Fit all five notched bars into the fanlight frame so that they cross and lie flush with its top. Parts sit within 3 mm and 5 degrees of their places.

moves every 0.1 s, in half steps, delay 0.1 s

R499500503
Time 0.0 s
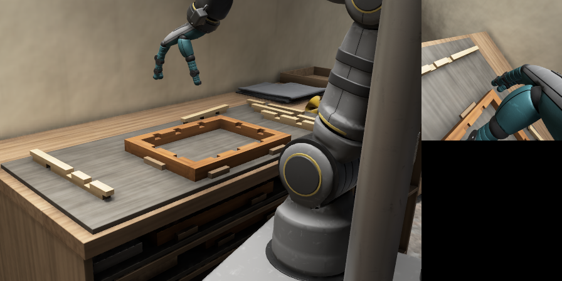C519 R482546470500600500416500555080t513490603i518589604m503590605e554504397

B501496498
B504486492
B509473485
B513460478
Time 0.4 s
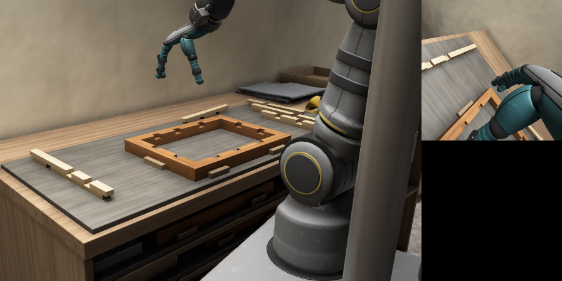C519 R483546474500600501417500556080t513490603i518589604m503590605e555504400

B516449472
B517442467
R501500502 B518439465
B518439466
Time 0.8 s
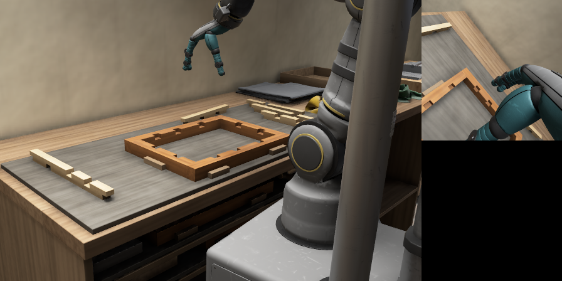C519 R497546502500600500422500563080t513490603i518589604m503590605e560504419

B518443468
B515450472
B512461478
B508474485
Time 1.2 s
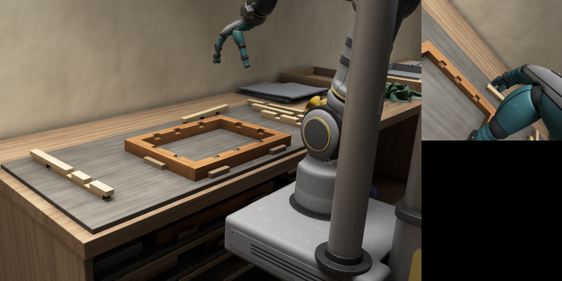C519 R511546527500600500427500569080t513490603i518589604m503590605e569504442

B504488493
hold
hold
hold
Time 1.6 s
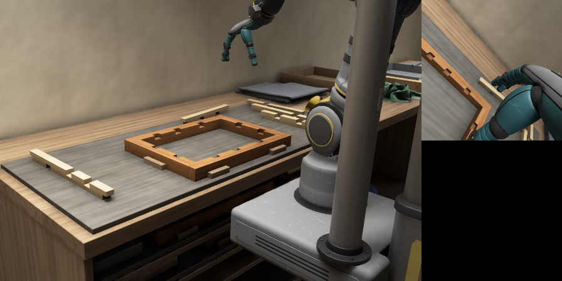C519 R516546534500600500429500571080t513490603i518589604m503590605e573504448

hold
R508506510500506500500t500502501i500498501m500498500
R518514521500516500500t500507501i500493501m500492500
R536530540500534500500t500511501i500489501m500488500
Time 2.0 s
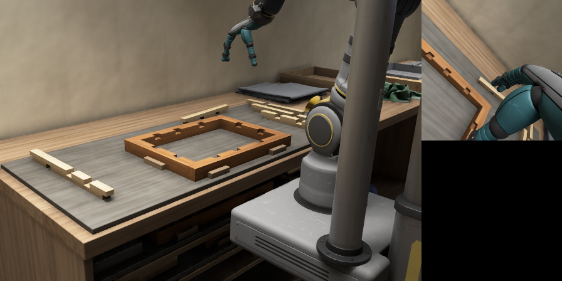C519 R517547535500600500430500572080t513491604i518588605m503589605e573504448

R551544560500550500500t500512500i500488500m500488500
R568556578500564500500t500512500i500489500m500488500
R578564589500574500500t500512500i500489500m500488500
R585568595500580500500t500513500i500488500m500488500
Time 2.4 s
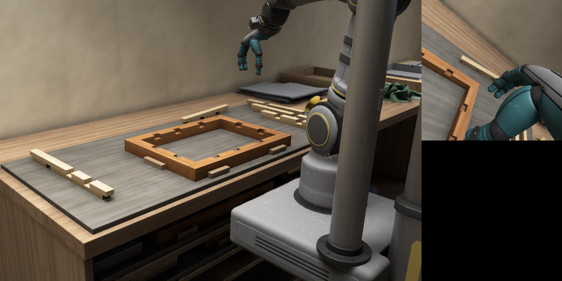C519 R526555545500600500456500590056t513505604i518573605m503574605e569503450

R585572597499582498500t500512500i500489500m500488500
R586572599501582497500t500504500i500498500m500499500
R586572599502582499500t501516497i500491498m500495499
R588570598502582499500t500501500i500497500m500497500
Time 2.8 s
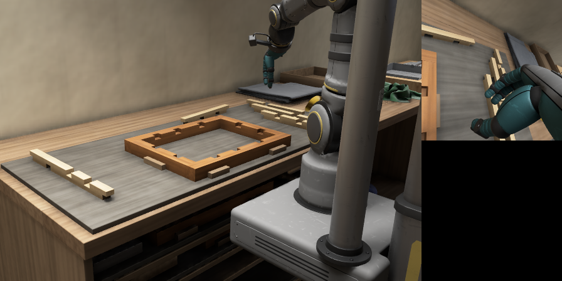C519 R542567562500600499504501600035t513516605i518563606m503564605e562502460

R587572596502582499500t500505499i500494499m500496499
R584572593501578497500t501515495i500488497m500492498
R578572587503572497500t500498500i500501500m500499500
R561568570503558497500t500495501i500504501
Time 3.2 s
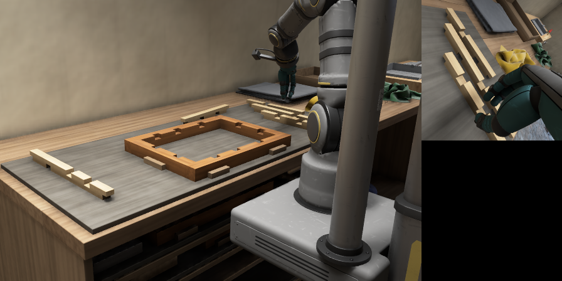C519 R557580579499600499550502586014t513528602i518553603m503557604e559505480

R546560552503544497500t499490503
R525544529502524499500
R511526513502512499500
R503512503
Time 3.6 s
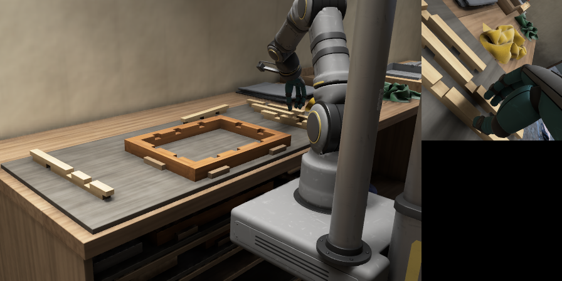C519 R564590587500600499570501571027t513519604i518559605m503559605e556511495

R500504500
hold
hold
R495516504
R492534507500498500500
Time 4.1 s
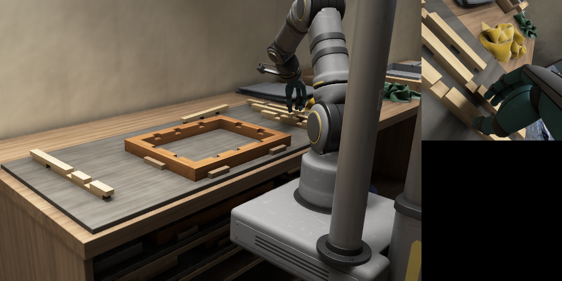C519 R564591587500600500571500571027t513519605i518559605m503559605e556512496

R492544507
R493542505
R497532503
R498522501
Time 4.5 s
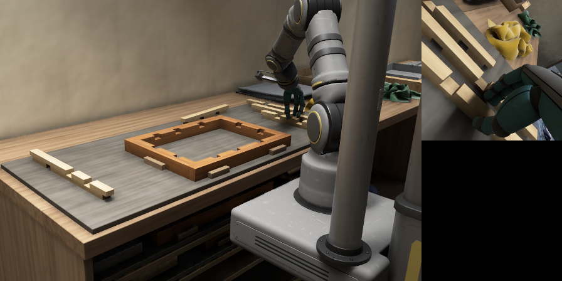C519 R563597588500600500570500571027t513519605i518559605m503559605e555514499

hold
hold
hold
R501500502t500504500i500498500m500498500
Rt500506500i500496500m500496500
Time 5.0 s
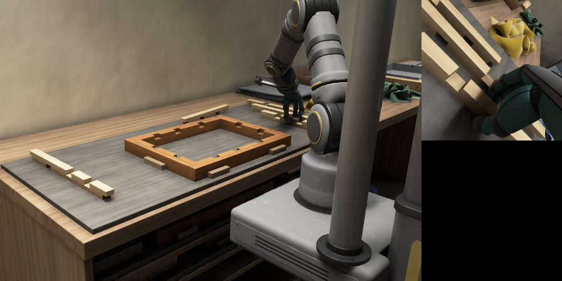C519 R563600588500600500570500571027t513519605i518559605m503559605e554515500

Rt500506500i500496500m500496500
Rt500505500i500496500m500495500
Rt500505500i500496500m500495500
Rt500500499i500495500m500501500
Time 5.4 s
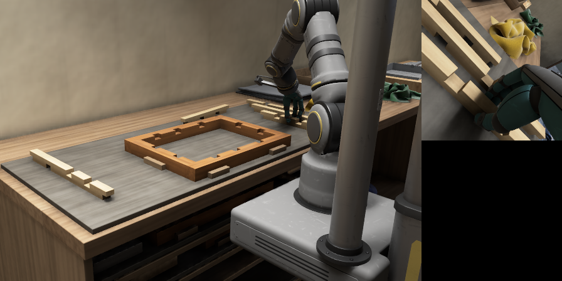C519 R563600588500600500570500571018t513525605i518555605m503555605e554515500

Rt500505498i500498499m500499499
Rt501511496i500495498m500497498
Rt502518494i499492497m500495498
Ri499491497
Rm500495498
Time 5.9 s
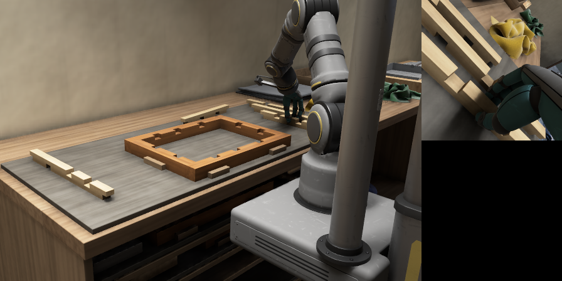C519 R563600588500600500570500571015t513526604i518554605m503555605e554515500

Rt501515495i500490497
hold
hold
R500486500
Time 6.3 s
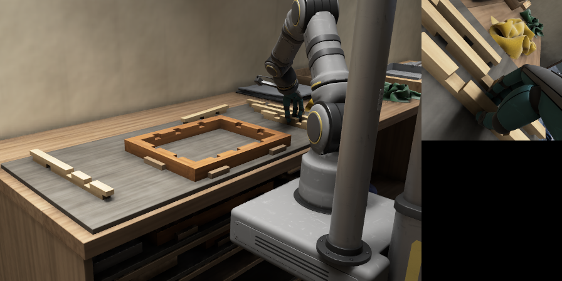C519 R563600588500600500570500571015t513527604i518554605m503555605e554515500

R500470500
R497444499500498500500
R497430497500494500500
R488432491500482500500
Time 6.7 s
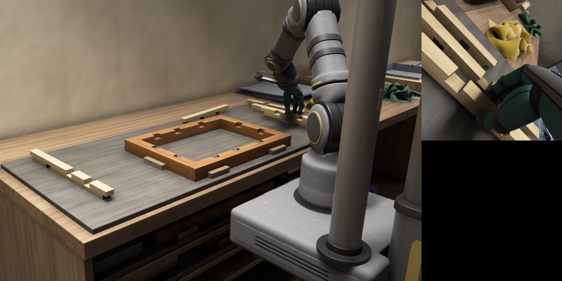C519 R563596588500600500570500571015t513527604i518554605m503555605e555513498

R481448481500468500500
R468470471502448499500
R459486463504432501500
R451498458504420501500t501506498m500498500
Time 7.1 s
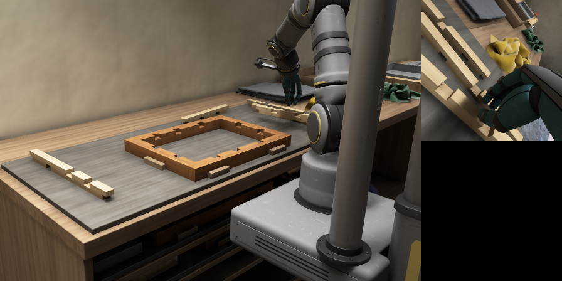C519 R561586586500600500560500580007t513531603i518551604m503553604e557509490

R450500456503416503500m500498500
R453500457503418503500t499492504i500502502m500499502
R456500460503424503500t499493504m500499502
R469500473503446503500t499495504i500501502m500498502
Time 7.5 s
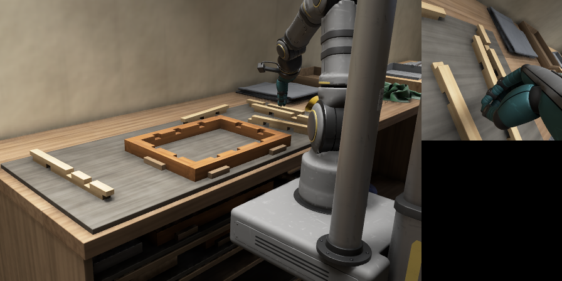C519 R551585578498600503510497599000t513538601i518547603m503549604e561505481

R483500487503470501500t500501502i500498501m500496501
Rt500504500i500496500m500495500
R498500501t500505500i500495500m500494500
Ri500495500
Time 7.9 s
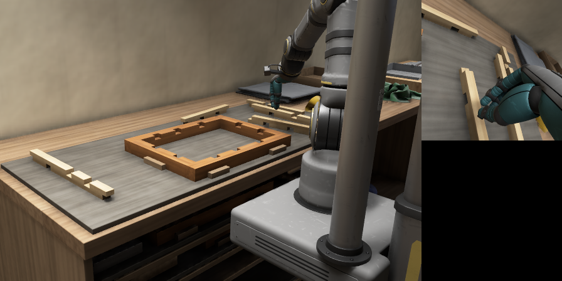C519 R547585574497600504486495599001t512533605i518548606m503547606e563504478

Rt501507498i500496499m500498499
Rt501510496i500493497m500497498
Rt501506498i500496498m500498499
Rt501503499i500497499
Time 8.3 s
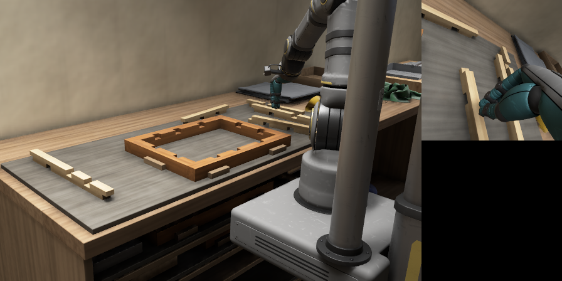C519 R547585574497600504486496599000t512537605i518544606m503542605e564504478

Rt501504499i499497499
Rt501504499i499497499
Rt501504499
Rt501503499i500497499
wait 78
R503500501502506499500i499498499
R505500502502516499500t500498500i500503500m500505500
R510500503504532499500t500485501i501515501m500515501
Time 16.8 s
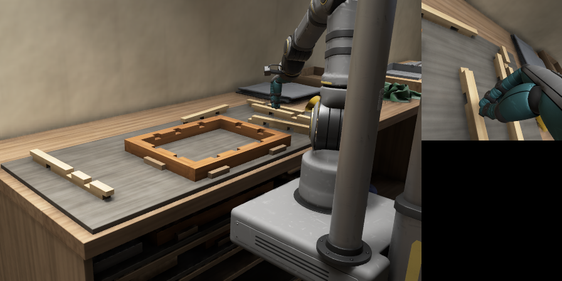C519 R548585574497600504486495599000t512536605i518544605m503542605e563504478

R512500504504546499500t500476500i501522500m500526501
R515500507506558498500t500476500i499520500m501519500
R519500510507568495500i499513499m501514499
R522502513509570495500
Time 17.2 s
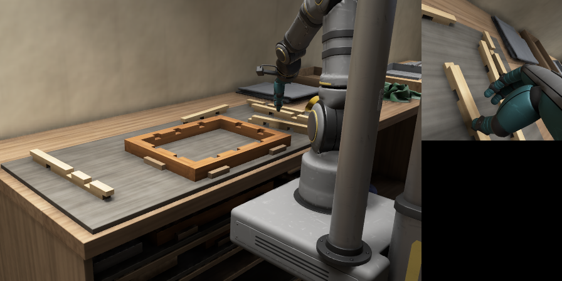C519 R550586575499600507515493599037t512515605i518565606m503564606e561504477

R522504513510570492500
R519512510508558493500
R511518507506544494500
R506520504503524497500
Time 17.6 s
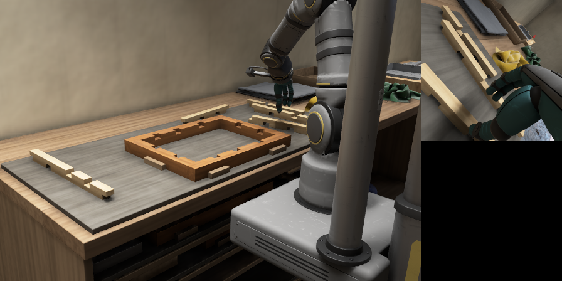C519 R554587577507599511552487585046t512510605i518569605m504569605e557505481

R503516501
R503510501500504500500
hold
hold
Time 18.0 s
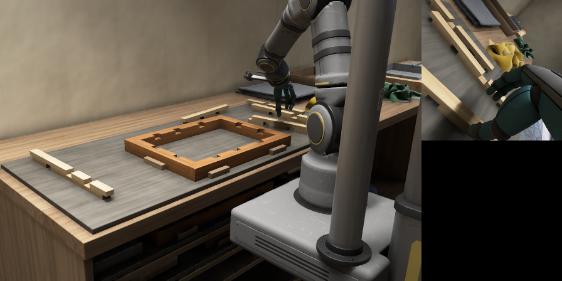C519 R555589577508599511558486580046t512510605i518569605m504569605e555506484

hold
R498518501t500503500i500498500m500498500
R496536501t500505500i500495500m500495500
R496546501
R499544503t500505500i500495500m500495500
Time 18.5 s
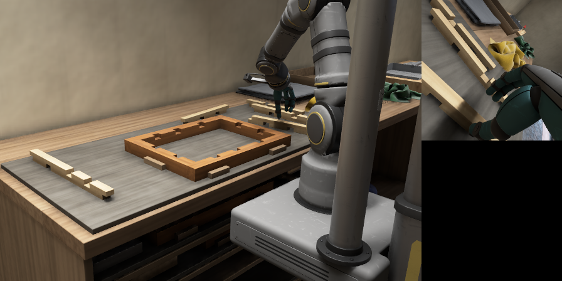C519 R554592577508599511558486580043t512512605i518567605m504567605e554507486

R498532501t500504500i500495500m500495500
R498522501t500505500i500495500m500495500
R500512500t500505500i500495500m500495500
Rt500506500i500495500m500495500
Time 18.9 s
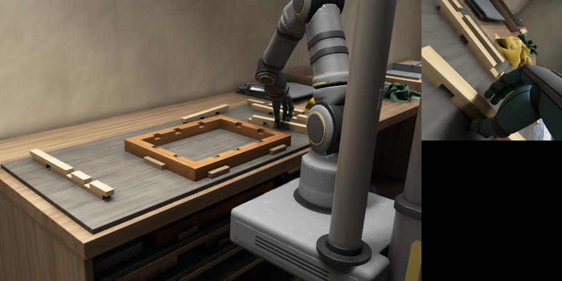C519 R554599578508599511558486580031t512517605i518561605m504561605e553509489

Rt500506500i500495500m499495500
Rt500506500i500495500m499495500
Rt500506500i500495500m500495500
Ri500495500m500495500
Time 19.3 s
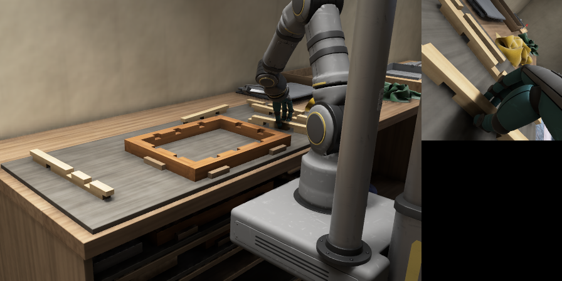C519 R554599578508599511558486580019t513523605i518555605m503555605e552509490

Rt500504498i500498499m500499499
Rt501509497i500496498m500498498
Rt501513496i499494498m500497498
hold
hold
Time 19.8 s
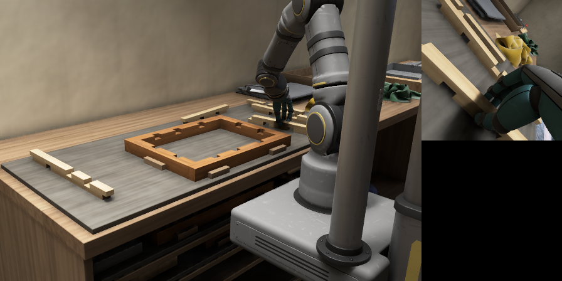C519 R554599578508599511558486580016t513525605i518554605m503554605e553509490

R501494502492500507500i500493498
R501492504482502515500t501511497
R498490501471504521500
R493492498468506524500
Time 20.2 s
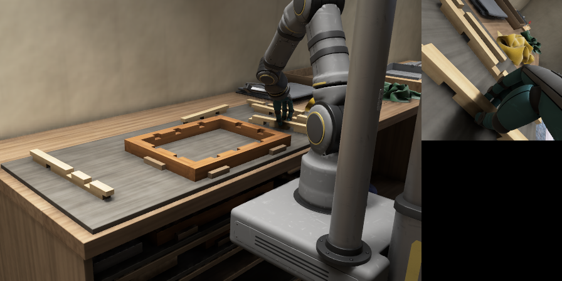C519 R554599578505600507559492580016t513525605i518554605m503554605e554509490

R487492492467506527500
R483496487465508527500
R479498482465510527500
R479502482466512529500
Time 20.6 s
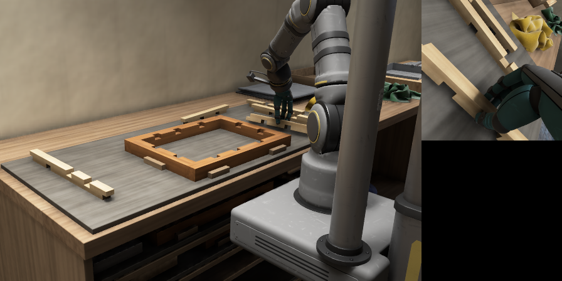C519 R552598576490599487561517577015t513525605i518554605m503554605e557510493

R481502483468512528500
R485506486468510530500
R491508493468506530500
R497510497468504530500
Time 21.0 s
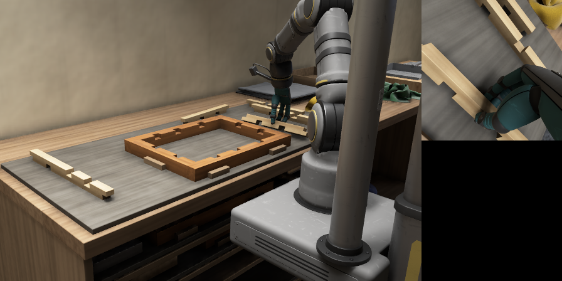C519 R548598572472591469561542567015t513525605i518554605m503554605e560512497

R503510503468502530500
R506508506470502530500
R505506507480500520500
R501502504489500510500
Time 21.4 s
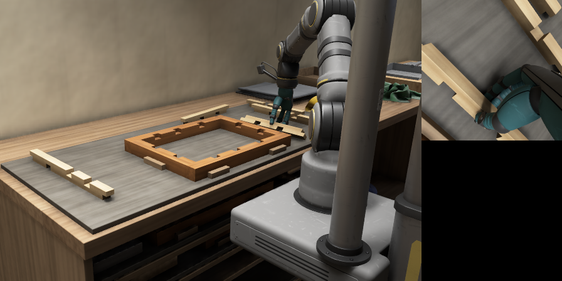C519 R547599571455576453553565555015t513525605i518554605m503554605e565518504

R500500500
hold
hold
R500500500506500494500t500506499i500496499m500498500
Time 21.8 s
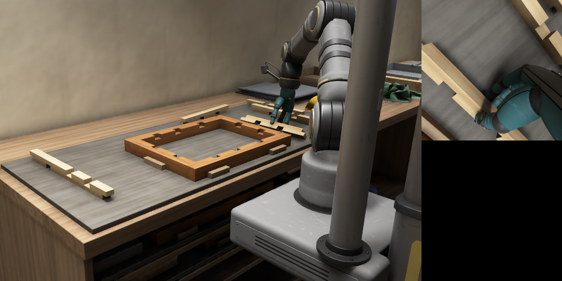C519 R548599572452572450549570552015t513525605i518553605m503554605e566520507

R500498500511500490500t500501500i500499500m499500500
R501498502511500490500t500499500i500501500m500501500
R501498504508500493500t500499500i500502500m500502500
R504498505t500498500i500503500m500503500
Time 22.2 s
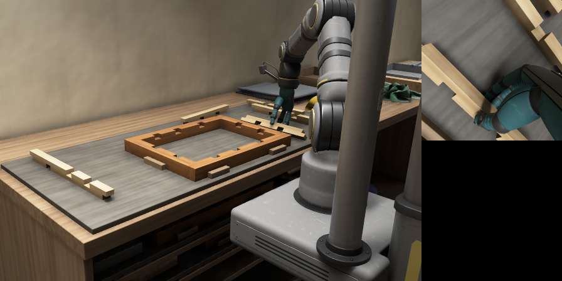C519 R548599572455577454553564555018t512524605i518555606m503555606e565518505

R506498506
R510498509
R510498511
R511496513
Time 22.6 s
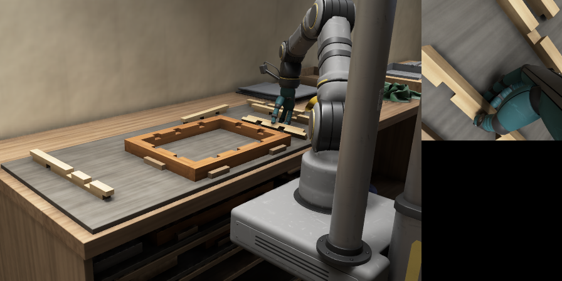C519 R549599573456578455553563556022t512522605i518557606m503557606e565518505

R511496513
R514496514501500497500t500499500m501500500
R514494514503500497500
R511488513508500493500
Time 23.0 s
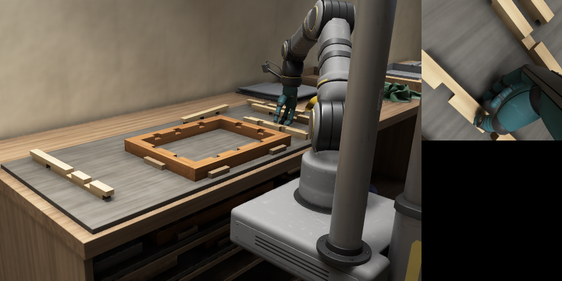C519 R551599576457578455554563556023t512522605i518557606m503557606e565520506

R508480510514500486500
R501470502522500479500
R494460496527500474500
R489456487530500470500
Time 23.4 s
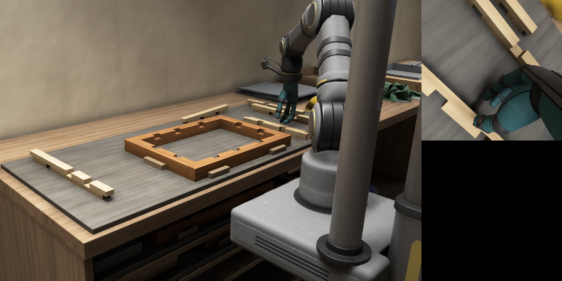C519 R553595577464585463559552562023t512521605i518557606m503557606e564517504

R484458485530500470500
R487470488522500479500
hold
hold
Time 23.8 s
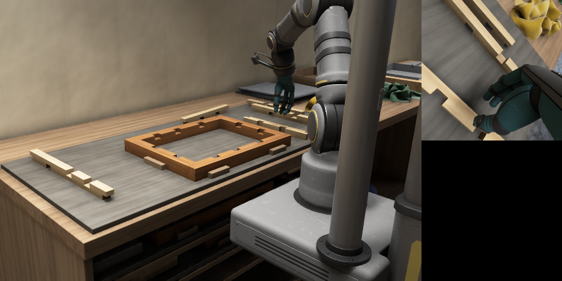C519 R551589575478595478565531569023t512521605i518557606m504557606e559510494

hold
hold
R497500499504500494500t500499500i500501500m500501500
R496502495511500488500t500493500i500507500m500507500
R490504491520500478500t500488500i500512500m500512500
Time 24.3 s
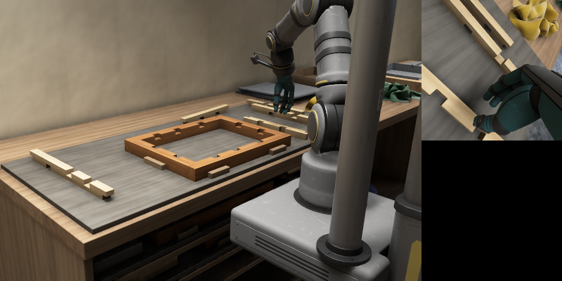C519 R551589575478595478566531569023t512521605i518557606m504557606e559510493

R486506486530502470500t500488500i500512500m500512500
R483506483536502464500
R481506483538500463500
R485506486530500470500
